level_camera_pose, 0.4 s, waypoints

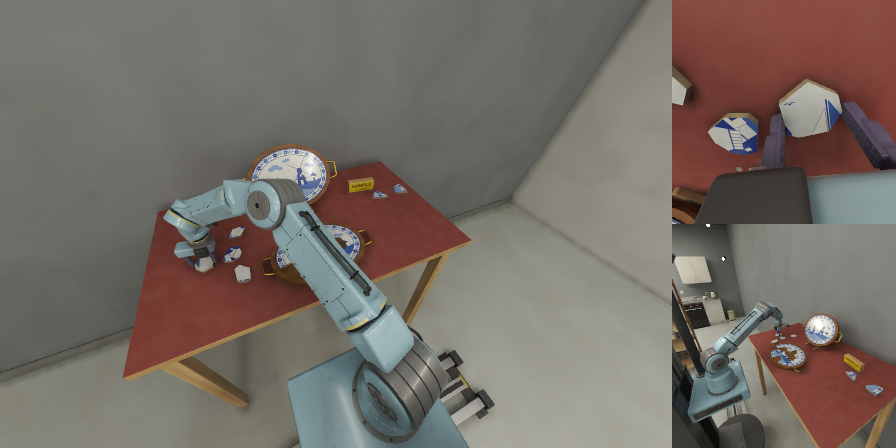R -415 608 459, -1 100 -1, -97 -1 -26, 58. Base. Camera 626, 0 69 72, 100 0 0
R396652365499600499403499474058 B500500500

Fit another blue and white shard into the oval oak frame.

R397648365499600499402499479055
